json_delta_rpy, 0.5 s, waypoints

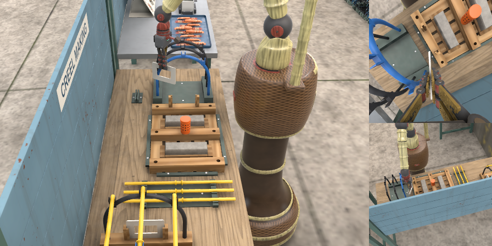R 554 -143 267, 0 0 -100, 47 88 0, 3. Base. Camera 532 1703 1324, -4 -79 -61, -100 4 1

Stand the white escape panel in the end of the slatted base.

{"arm": {"position": {"x": -99.1, "y": 60.4, "z": -39.7}, "rotation": {"roll": 0.2, "pitch": 0.3, "yaw": 26.1}, "grip": 0.00}}
